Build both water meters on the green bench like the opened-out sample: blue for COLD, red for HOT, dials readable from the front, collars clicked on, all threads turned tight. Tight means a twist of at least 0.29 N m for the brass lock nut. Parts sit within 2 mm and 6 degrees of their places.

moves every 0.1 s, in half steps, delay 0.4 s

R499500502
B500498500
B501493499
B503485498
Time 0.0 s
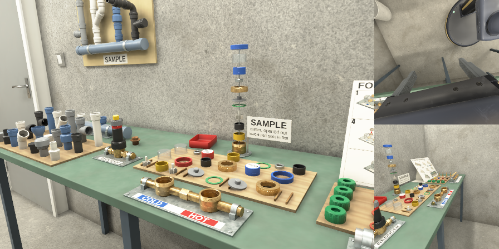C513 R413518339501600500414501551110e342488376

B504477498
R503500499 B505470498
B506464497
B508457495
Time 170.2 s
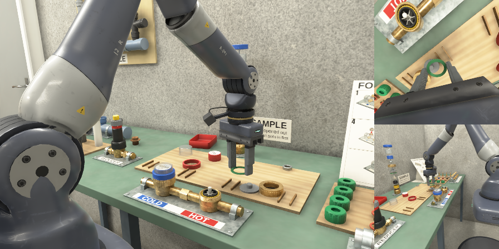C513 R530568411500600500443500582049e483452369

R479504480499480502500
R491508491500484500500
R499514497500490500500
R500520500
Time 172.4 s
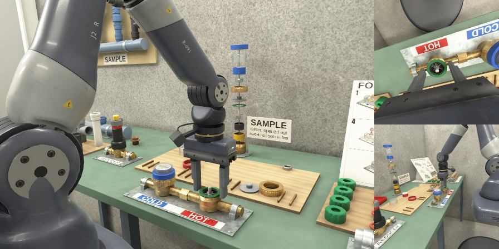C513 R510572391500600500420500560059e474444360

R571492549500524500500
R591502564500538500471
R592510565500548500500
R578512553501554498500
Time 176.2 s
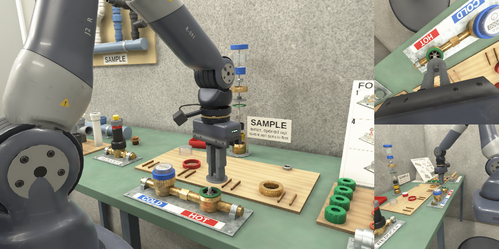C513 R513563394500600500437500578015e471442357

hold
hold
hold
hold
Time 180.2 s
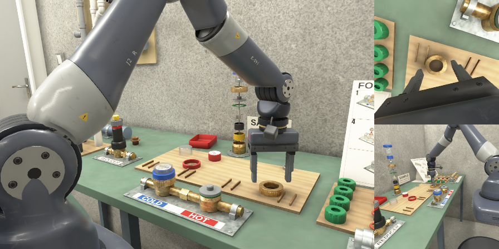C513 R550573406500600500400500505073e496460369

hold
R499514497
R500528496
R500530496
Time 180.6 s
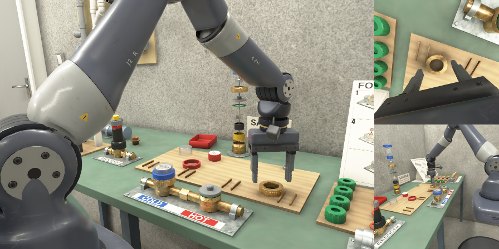C513 R550573406500600500400500503073e496460370

R499520497
R498510499
hold
hold
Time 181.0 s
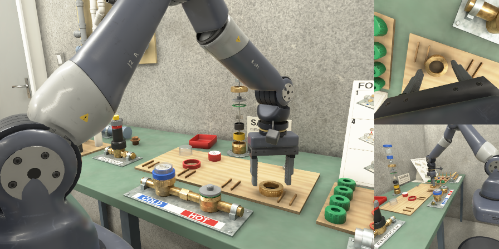C513 R550576406500600500400500503073e497461370

R500498500500500500481
hold
hold
hold
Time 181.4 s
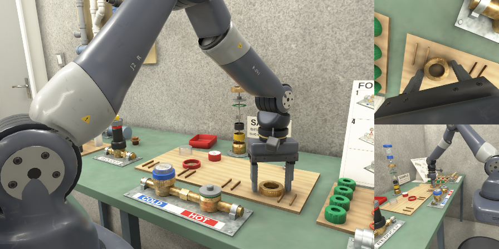C513 R550579405500600500400500503073e499463371

hold
R497498496500500500493
R497498496500500500504
hold
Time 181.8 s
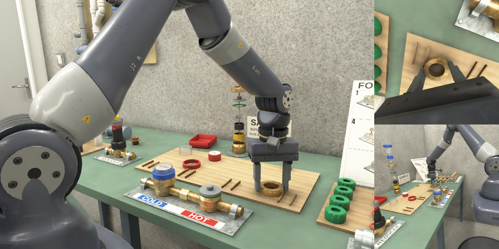C513 R550579406500600500400500503058e499463371

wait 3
R491484495
R478468491500502500500
R447454481500510500500
R414446470500520500500
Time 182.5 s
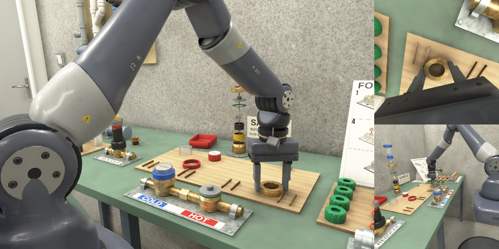C513 R550579406500600500400500503058e498463371

R395448463500528500500
R390454460499534502500
R394464460499538502500
R403474465500540500500
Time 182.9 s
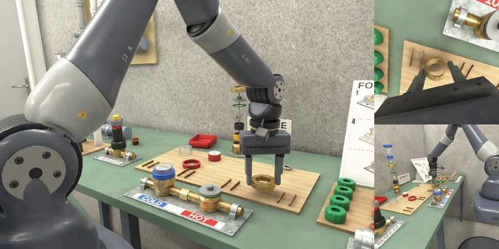C513 R542572403500600500400500508058e493457368

R430488474500538500500
R457502484499534502500
R481510492499530502500
R495510497500526500500
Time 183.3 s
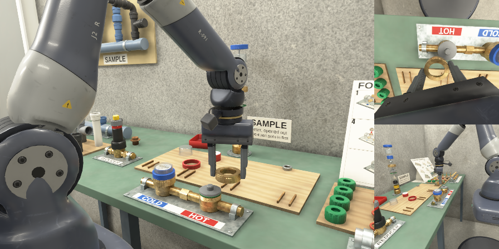C513 R519563394500600500406500534058e475444359

R500504500500514500500
hold
hold
hold
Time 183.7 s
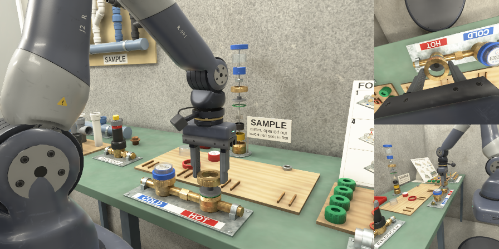C513 R510563392500600500417500556058e468441355

R500508500
R498518499
R499522497
R501520498
R500516500
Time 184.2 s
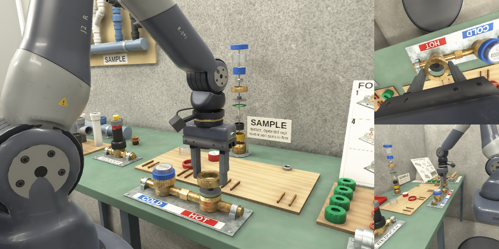C513 R511564392500600500420500559058e469441355

R500510500
R499510497
R499510497
R500506500
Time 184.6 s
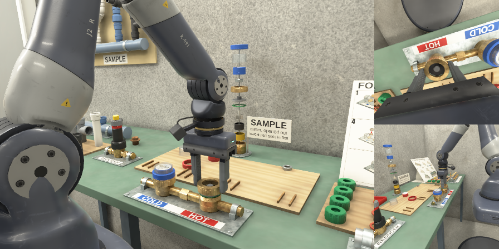C513 R511569392500600500420500559058e471443358

R500502500500502500500
hold
hold
R500502500500548500500
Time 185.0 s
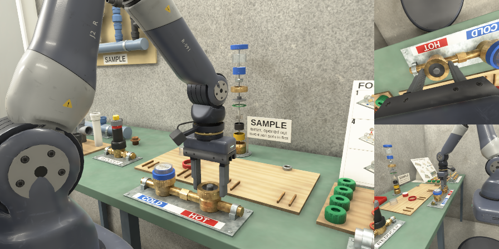C513 R510571392500600500420500559058e473444359

R500502500500596500500
R500502500500616500500
R501502498500616500500
R501502498498618499500
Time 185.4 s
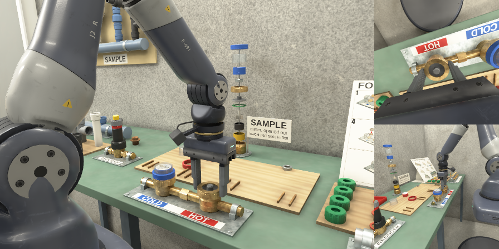C513 R510571392500600500422500563058e473444359

R501502498498616499500
R500502500498618499500
R500502500498618499500
R500502500500618500500
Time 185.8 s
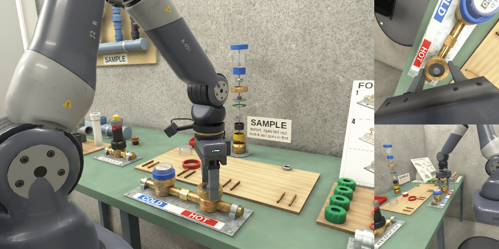C513 R510571392500600500496500600058e473444359

R501502498500616500500
R501502498500616500500
R501502498498616499500
R501502498498616499500
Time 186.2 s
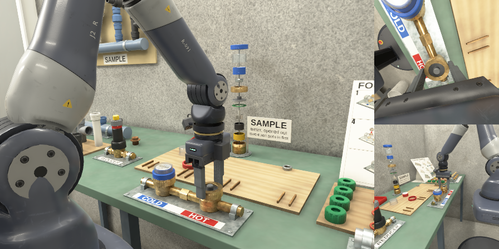C513 R510571392500600500574500567058e473444359

R500502500500608500500
R500502500500570500500
hold
hold
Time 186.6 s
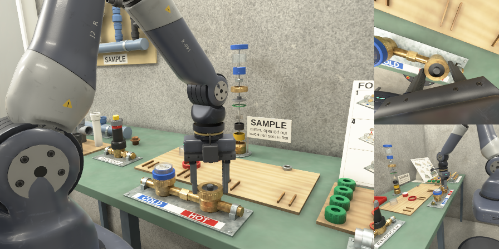C513 R510571392500600500599500487058e473444359

hold
R500498500
hold
hold
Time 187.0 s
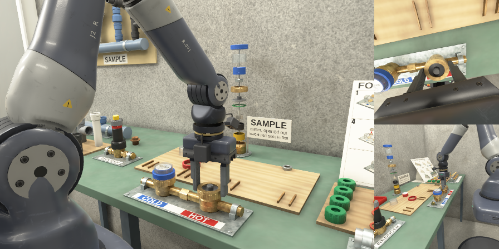C513 R510571392500600500586500449058e473444359

hold
R500500500500500500510
R500500500500500500507
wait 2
R499500497500484500500
R501500498500440500500
R501500498500404500500
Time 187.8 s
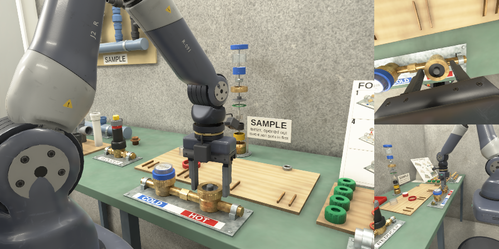C513 R510571392500600500586500449065e473444359

R500500500500390500500
R498500499502388501500
R500500500502388501500
R501500498500388500500
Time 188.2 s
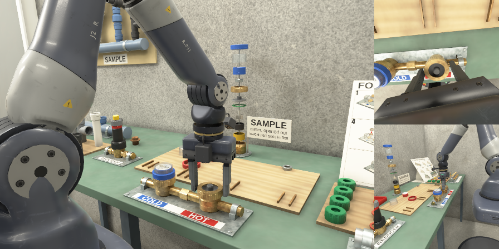C513 R510571392500600500594500466065e473444359

R501500498500390500500
R498500499500386500500
R500500500500390500500
R500498500502386501500
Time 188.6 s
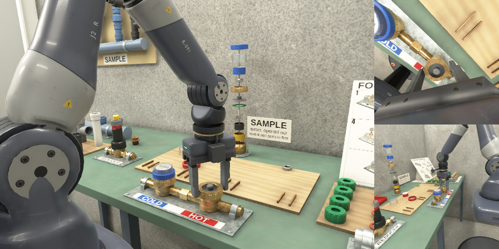C513 R510571392500600500588500548065e473444360

R501498498501388503500
R499500497500388500500
R500500500500386500500
R500500500500388500500
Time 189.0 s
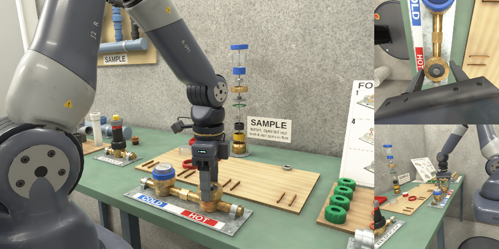C513 R510572392500600500523500597065e473444360

R500500500500390500500
R499500497500388500500
R499498497500386500500
R500498500500388500500
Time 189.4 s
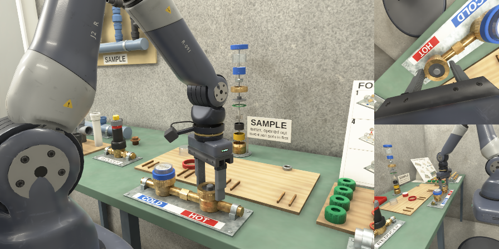C513 R510571392500600500442500582065e473444360

R500500500502390501500
R500500500502388501500
R501500498500388500500
R500498500500386500500
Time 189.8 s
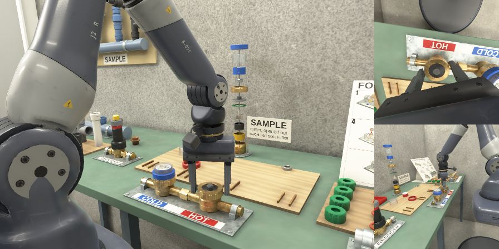C513 R510571392500600500401500511065e473444360

R500498500500390500500
R499500497500390500500
R499500497500386500500
R500500500500406500488
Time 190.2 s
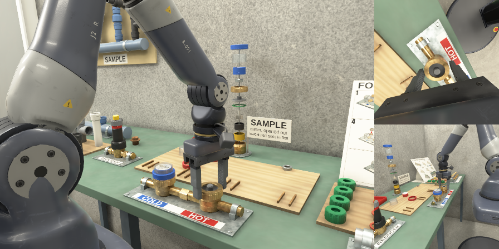C513 R511572392500600500426500433065e473444360

R500498500500448500500
hold
hold
hold
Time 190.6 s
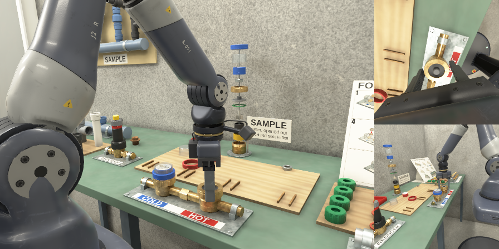C513 R510572392500600500500500400065e473444360

R500498500500500500493
R500498500500500500504
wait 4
R500500500500546500500
R500500500500594500500
R500500500500610500500
R500500500500614500500
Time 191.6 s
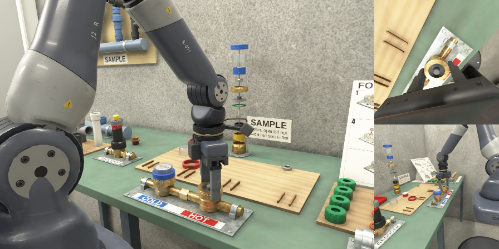C513 R510572392500600500523500403058e473444360

R500500500500614500500
R500500500500614500500
R500500500498612499500
R500500500498614499500
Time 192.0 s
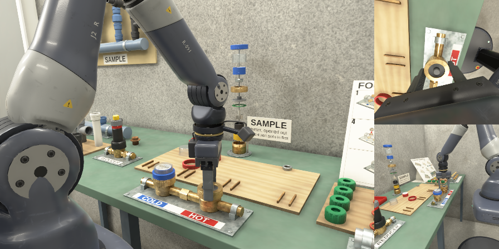C513 R510572392500600500469500405058e473444360

R500500500500614500500
R500500500500612500500
R500500500500610500500
R500500500501612498500
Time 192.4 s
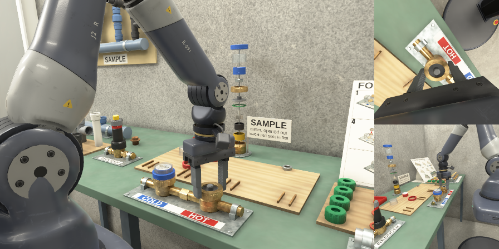C513 R510572392500600500408500460058e473444360

R500500500499612497500
R500500500498612499500
R502500501498610499500
R502500501498610499500
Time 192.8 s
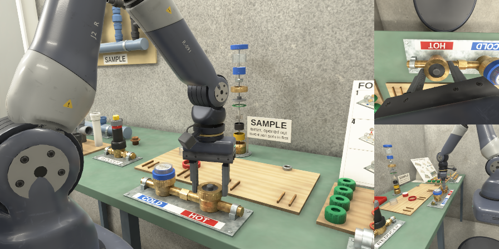C513 R510572392499600500410499543058e474444360

R503500499498614499500
R501498498498612499500
R501498498498612499500
R501498498498614499500
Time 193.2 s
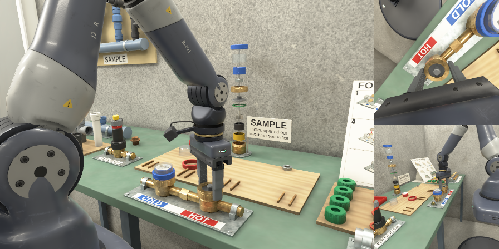C513 R510572392500600500471500596058e474444360

R501498498498612499500
R501498498498612499500
R501498498498614499500
R501498498500612500500
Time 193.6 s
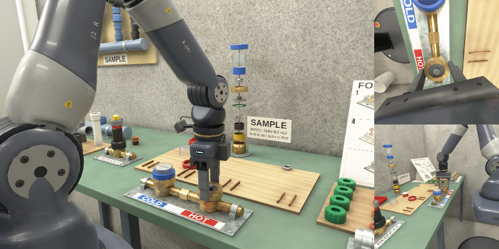C513 R510572392500600501552500585058e473444360

R501498498500610500500
R501498498500606500500
R501498498500566500500
R501498498500524500500
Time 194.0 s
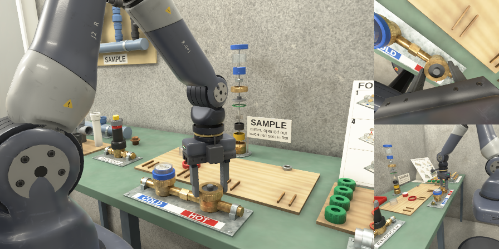C513 R510572392500600500599500517058e473444360

hold
hold
R501498498500498500510
R501498498500498500507
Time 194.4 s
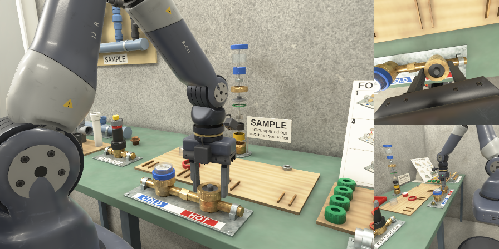C513 R510572392500600500587500450058e474444360

hold
hold
R498500499500492500500
R498500499500454500500
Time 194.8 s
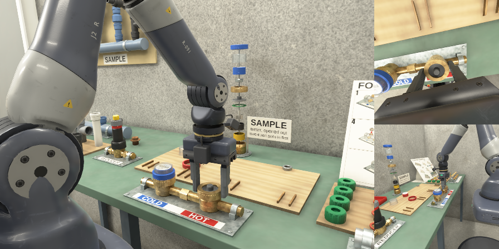C513 R511572392500600500586500449065e474444360

R500500500500412500500
R500500500500394500500
R500500500500390500500
R498500499500388500500
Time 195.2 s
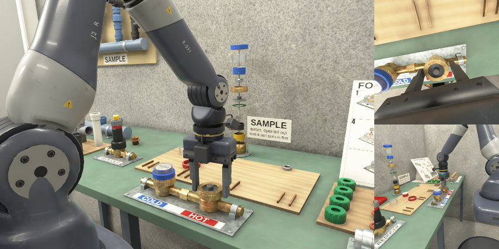C513 R511572392500600500587500451065e473444360

R499498497499388502500
R501498498501388503500
R500500500502390501500
R500500500500390500500
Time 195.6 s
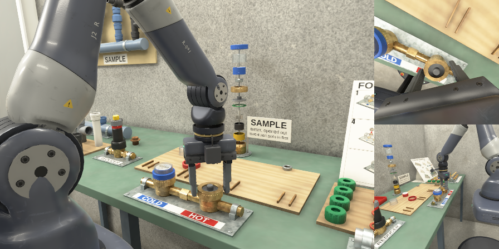C513 R511572392500600500598500522065e473444360

R500498500500390500500
R501500498500388500500
R499500497500388500500
R498500499502390501500
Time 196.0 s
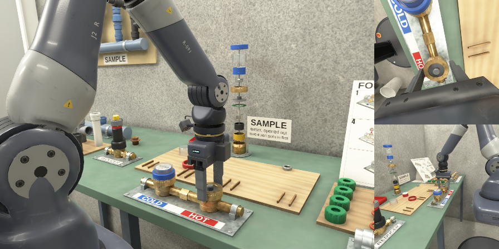C513 R510572392500600500548500588065e474444360

R500498500502388501500
R501498498500390500500
R501500498500388500500
R500500500500386500500
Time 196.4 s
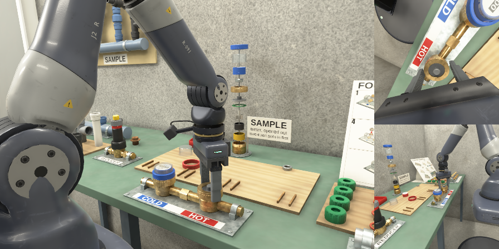C513 R511572392500600500468500595065e473444360

R500500500500388500500
R498498499500390500500
R498498499500388500500
R500500500500388500500
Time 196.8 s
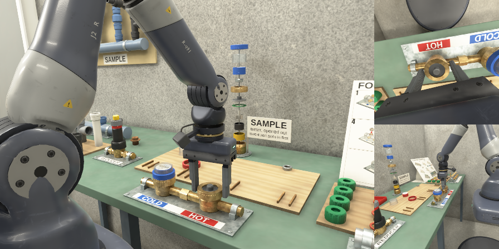C513 R511572392500600500408500539065e474444360

R501500498500388500500
R501500498500386500500
R501500498500388500500
R500500500500388500500
